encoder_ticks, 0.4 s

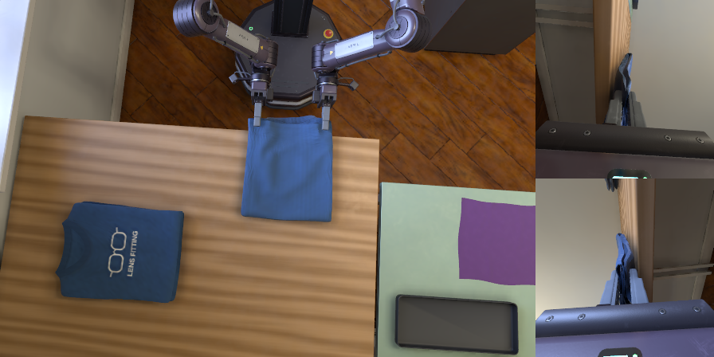R joints 90 9 -143 103 -50 -97 102, 550 -101 822, 100 0 -7, -7 -1 -100, 14. L joints 89 12 -141 103 -62 -98 112, 547 116 825, 100 0 -7, 7 0 100, 7. Torso joints 650. Base. Camera 907 -52 2074, -14 0 -99, -7 100 1
3075,2151,421,3219,1478,948,3207,14,3057,2181,447,3225,1338,929,3323,7,650,0,0,2048

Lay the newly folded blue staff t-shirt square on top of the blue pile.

3074,2153,422,3221,1478,946,3205,34,3057,2181,447,3225,1338,929,3322,0,650,0,0,2048
